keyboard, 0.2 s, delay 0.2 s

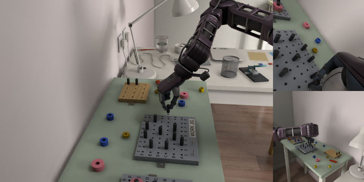R 94 463 759, 0 100 1, -97 0 -23, 1, tips 12 29 104, 14 47 105, 6 37 53, -9 35 47, -18 34 43. Base. Camera 538, -1 47 88, 100 3 0

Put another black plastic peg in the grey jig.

> f2 x1
